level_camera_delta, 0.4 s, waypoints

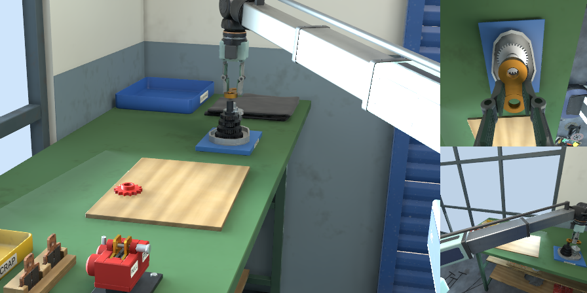R 44 375 1775, 0 100 0, 97 0 -23, 24. Base. Camera 1350, 1 29 96, 100 -2 0

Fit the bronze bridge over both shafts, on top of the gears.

R498507500499499500491 B500500500
